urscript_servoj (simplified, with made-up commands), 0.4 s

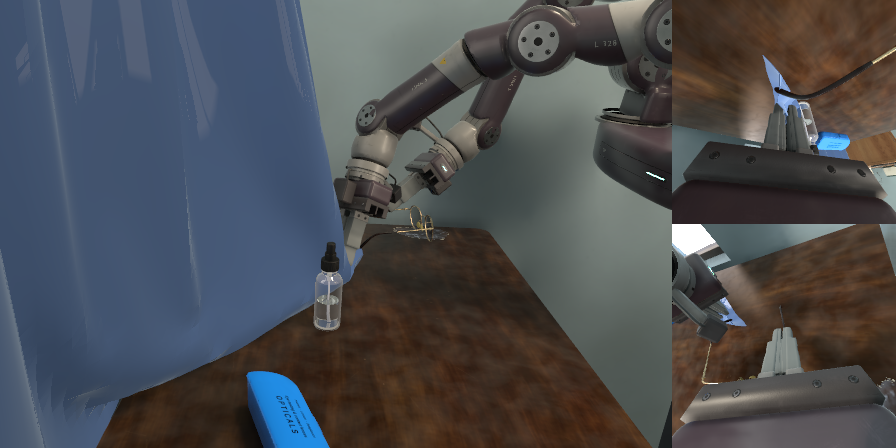R joints 9 2 95 67 141 39 29, 497 -167 108, 75 29 -60, 20 -96 -21, 1. L joints -29 70 16 43 -35 56 86, 589 17 73, 24 41 -88, -61 77 19, 6. Torso joints 701. Camera 636 869 432, -4 -94 -34, -100 2 5
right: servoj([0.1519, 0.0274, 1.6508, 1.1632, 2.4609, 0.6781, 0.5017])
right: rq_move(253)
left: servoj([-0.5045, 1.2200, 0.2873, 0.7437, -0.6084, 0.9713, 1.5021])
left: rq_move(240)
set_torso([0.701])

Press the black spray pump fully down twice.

right: servoj([0.1692, 0.0163, 1.6483, 1.1795, 2.4393, 0.6793, 0.5044])
right: rq_move(255)
left: servoj([-0.5029, 1.2223, 0.2875, 0.7425, -0.6121, 0.9707, 1.5028])
left: rq_move(255)
